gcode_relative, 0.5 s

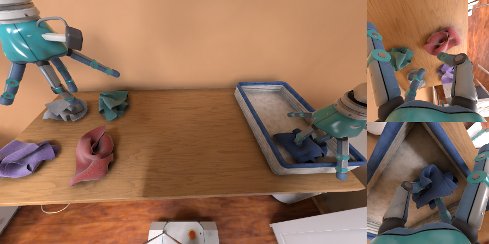R 359 -352 38, 1 1 -100, -5 100 1, 20, tips 0 -12 123, 98 0 107, 0 20 125, -98 0 107. L 396 243 186, -1 -1 -100, -86 -51 1, 36, tips 0 33 123, 98 0 107, 0 -17 123, -99 0 106. Base. Head 0 48. Camera 155 0 354, 67 0 -74, 0 -100 0

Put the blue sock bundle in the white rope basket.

T1 G91 G1 X0.0 Y0.0 Z0.0 A0.0 B0.0 C0.0 S62.7
T1 M100 (thumb) 0.0 -15.6 1.1
T1 M100 (middle) 0.0 12.2 -1.6
T2 G91 G1 X0.0 Y0.0 Z0.0 A0.0 B0.0 C0.0 S36.7
